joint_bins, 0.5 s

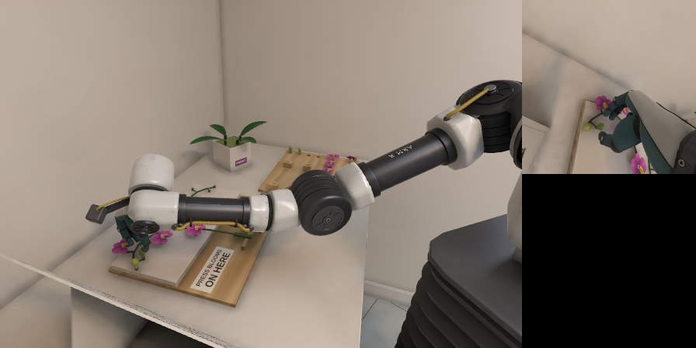R joints 59 13 43 -21 -78 49, 653 -446 881, -6 0 -100, 52 -85 -3, 29, tips 15 25 124, 24 69 125, 7 69 125, -10 40 66, -21 38 59. Torso joints 306. Base. Camera 584 136 1333, -32 -83 -46, -94 35 2

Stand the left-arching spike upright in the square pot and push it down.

129 128 131 128 124 126 82 128 127 128 128 129 129 128 129 128 128 128 129 128 129 128 128 128 128 128
